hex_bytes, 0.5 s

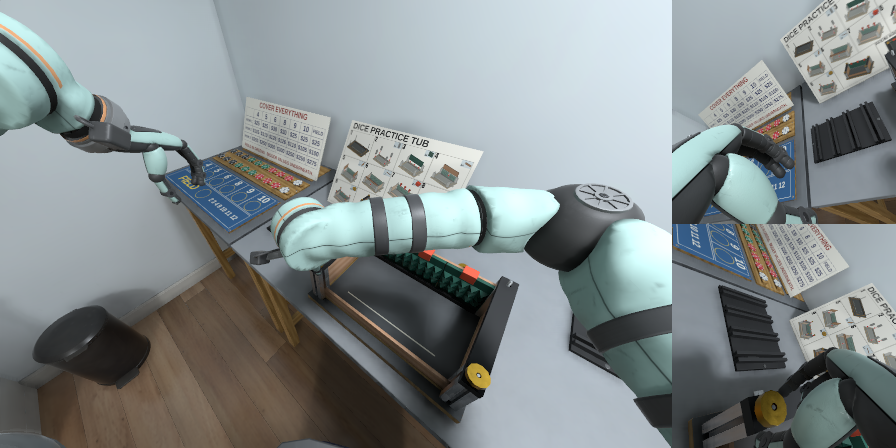R -47 372 299, 0 100 0, 8 0 100, 24, tips 11 15 104, 13 66 105, 6 37 56. L -255 197 317, 0 100 0, -20 0 -98, 40, tips 13 -13 105, 20 -65 106, 6 -66 106. Base. Camera 518, -2 67 74, 100 3 0

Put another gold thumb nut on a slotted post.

7D27FC70B8217FB855ACE80682C8108037D68117F37FD82D8008008008008008007F2800800800800800800800800800800800800
